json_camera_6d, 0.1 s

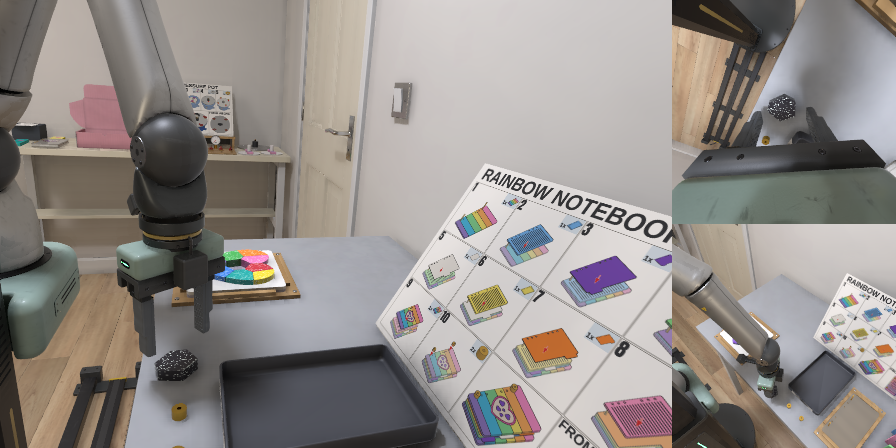R -197 133 526, -8 95 30, 62 -18 76, 63. Base. Camera 349, 8 -95 -29
{"arm": {"position": [-0.197, 0.133, 0.526], "rotation": [-0.780, -0.247, 0.575, 0.620, -0.183, 0.763], "gripper": 0.063}, "base": [0.000, 0.000, 0.000]}

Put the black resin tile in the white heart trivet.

{"arm": {"position": [-0.196, 0.136, 0.521], "rotation": [-0.767, -0.250, 0.590, 0.636, -0.177, 0.751], "gripper": 0.063}, "base": [0.000, 0.000, 0.000]}
